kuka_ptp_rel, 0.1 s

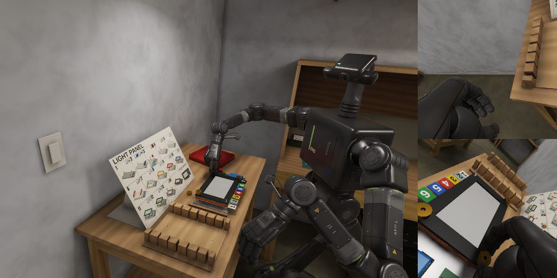R joints 72 65 -84 101 103 -50 -39, 443 -249 58, 0 0 -100, 42 91 0, 17, tips 14 30 124, 24 60 125, 6 62 125, -10 43 56, -22 41 51. L joints 23 40 -6 125 30 -104 36, 432 320 124, 0 0 -100, -97 -24 0, 18, tips 15 -30 125, 21 -63 125, 4 -64 126, -13 -64 121, -27 -65 109. Torso joints 357. Base. Camera 651 785 656, -15 -92 -37, -99 14 6

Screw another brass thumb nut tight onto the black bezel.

R: PTP_REL {A1 0.22, A2 0.62, A3 -0.58, A4 1.87, A5 -4.47, A6 1.41, A7 7.14}
R: GRIP(1.9)
R: SET_thumb({thumb_x 0.3, thumb_y 2.1, thumb_z -1.0})
R: SET_middle({middle_x 0.3, middle_y -0.8, middle_z -1.2})
L: GRIP(18.2)
